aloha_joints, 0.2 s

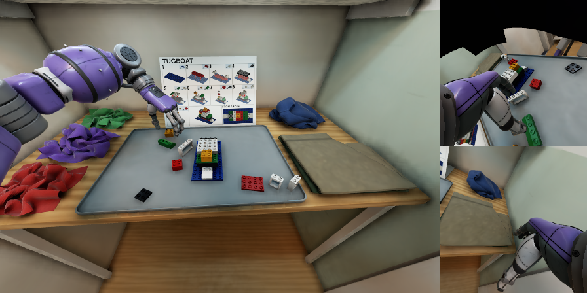R joints 132 78 -74 116 -106 83 -134, 513 -335 166, 0 0 -100, 99 -14 0, 96, tips 15 -12 123, 21 106 124, 4 106 125, -13 107 122. L joints 130 60 -89 63 128 -94 -86, 543 352 93, 0 -1 -100, 5 100 -1, 72, tips 15 -3 124, 24 -89 125, 6 -90 125, -10 -40 66. Torso joints 275. Base. Head 21 39. Camera 205 30 367, 72 27 -63, 35 -94 0
[2.275, 1.041, -1.547, 1.105, 2.226, -1.636, -1.497, 0.75, 0.015, -0.003, 0.124, 0.024, -0.089, 0.125, 0.006, -0.090, 0.125, -0.010, -0.040, 0.066, 2.311, 1.356, -1.299, 2.033, -1.842, 1.453, -2.343, 1.00, 0.015, -0.012, 0.123, 0.021, 0.106, 0.124, 0.004, 0.106, 0.125, -0.013, 0.107, 0.122, 0.275, 0.000, 0.000, 0.000, 0.360, 0.688]

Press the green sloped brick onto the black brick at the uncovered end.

[2.251, 0.960, -1.576, 0.890, 2.213, -1.730, -1.687, 0.75, 0.015, -0.003, 0.124, 0.024, -0.090, 0.125, 0.006, -0.091, 0.125, -0.010, -0.040, 0.065, 2.304, 1.357, -1.305, 2.033, -1.846, 1.445, -2.341, 1.00, 0.015, -0.012, 0.123, 0.021, 0.106, 0.124, 0.004, 0.106, 0.125, -0.013, 0.107, 0.122, 0.278, 0.000, 0.000, 0.000, 0.360, 0.688]
